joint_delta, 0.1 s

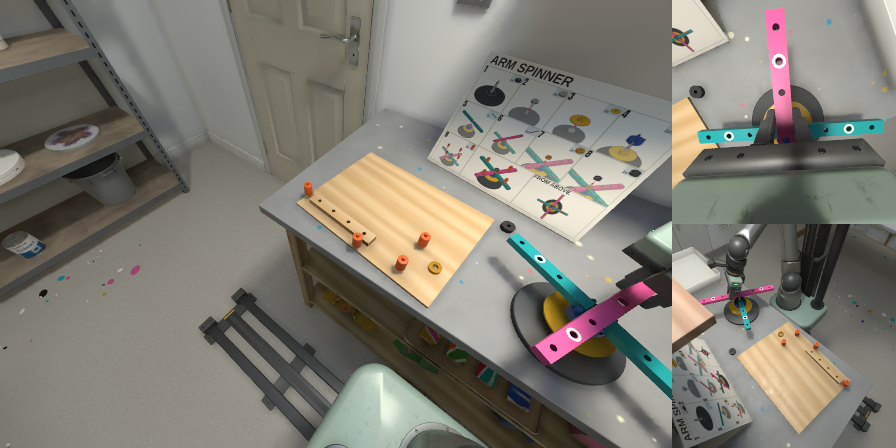R joints -56 -25 -47 121 -32 65 49, 394 -70 134, 27 -14 -95, -47 -88 -1, 23. Torso joints 307. Base. Camera -8 196 492, 49 38 -78, 61 -79 0

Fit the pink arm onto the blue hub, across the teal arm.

R501503498499501502499490 B500500500
